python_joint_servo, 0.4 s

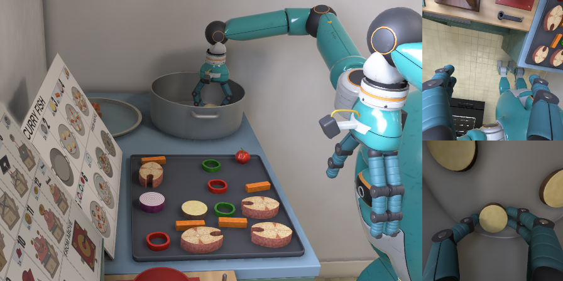R joints 105 126 -94 95 108 -77 19, 336 -626 22, -2 0 -100, 87 -50 -1, 45, tips 0 -31 146, 12 31 147, -12 32 146. L joints 155 89 -86 113 -51 108 -28, 376 244 264, 0 0 -100, 0 -100 0, 126, tips 0 75 145, 12 -74 147, -12 -74 147. Torso joints 371. Base. Camera 776 783 651, -27 -85 -45, -96 26 8
right.servo_j([1.829, 2.200, -1.645, 1.652, 1.882, -1.352, 0.339])
right.gripper.move(0.045)
right.move_thumb(0.000, -0.031, 0.146)
right.move_index(0.012, 0.031, 0.147)
right.move_middle(-0.012, 0.032, 0.146)
left.servo_j([2.714, 1.546, -1.502, 1.972, -0.890, 1.880, -0.484])
left.gripper.move(0.126)
left.move_thumb(0.000, 0.075, 0.145)
left.move_index(0.012, -0.074, 0.147)
left.move_middle(-0.012, -0.074, 0.147)
torso.move(0.371)
base.move(0.000, 0.000, 0.000)

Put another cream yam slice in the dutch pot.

right.servo_j([1.830, 2.203, -1.635, 1.651, 1.882, -1.363, 0.338])
right.gripper.move(0.051)
right.move_thumb(0.000, -0.035, 0.146)
right.move_index(0.012, 0.034, 0.147)
right.move_middle(-0.012, 0.035, 0.147)
left.servo_j([2.716, 1.546, -1.501, 1.971, -0.889, 1.882, -0.484])
